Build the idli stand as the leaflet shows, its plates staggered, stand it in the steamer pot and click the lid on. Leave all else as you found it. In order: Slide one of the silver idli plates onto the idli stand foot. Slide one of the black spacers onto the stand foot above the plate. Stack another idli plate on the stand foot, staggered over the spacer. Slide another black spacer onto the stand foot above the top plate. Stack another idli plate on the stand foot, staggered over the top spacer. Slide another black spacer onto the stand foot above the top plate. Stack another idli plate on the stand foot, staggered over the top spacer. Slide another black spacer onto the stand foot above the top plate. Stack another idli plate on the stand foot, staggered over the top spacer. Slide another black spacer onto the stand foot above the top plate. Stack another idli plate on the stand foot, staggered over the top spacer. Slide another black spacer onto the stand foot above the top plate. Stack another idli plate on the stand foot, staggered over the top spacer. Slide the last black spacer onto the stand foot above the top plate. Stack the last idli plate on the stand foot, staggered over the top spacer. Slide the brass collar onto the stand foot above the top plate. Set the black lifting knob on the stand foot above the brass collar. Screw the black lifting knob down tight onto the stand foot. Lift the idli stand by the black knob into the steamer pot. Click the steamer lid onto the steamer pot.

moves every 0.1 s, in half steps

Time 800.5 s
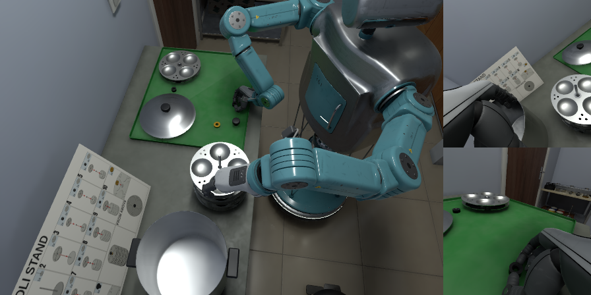C559 R509750447446584493488500599007t518531606i518562608m506543571e509667468 L507658313512599508599489490096t515512623i521394624m504394625e585645317

R499472498m500500497
R499446492500498500500m500500497
R494434470500490500500
R490434444500480500500m500500497
R487436425500474500500
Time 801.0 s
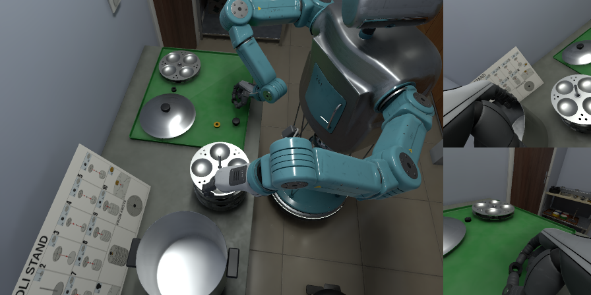C559 R508737441447584489481501598007t518531606i518562608m506543566e510657468 L507658313512599508599489490096t515512623i521394624m504394625e585645317

R485436415500472500500m500500497
R487436413501470502500
R487438413501470502500
R487438413500470500500m500502499
R485438413500470500500
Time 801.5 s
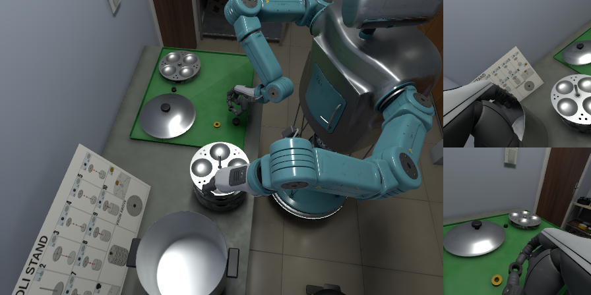C559 R505720417451584476456500590007t518531606i518562608m506544563e515646461 L507658313512599508599489490096t515512623i521394624m504394625e585645317

R485438413498470501500
R485438413498470501500
R485438413498468501500
R485438413500468500500
R485438413500470500500
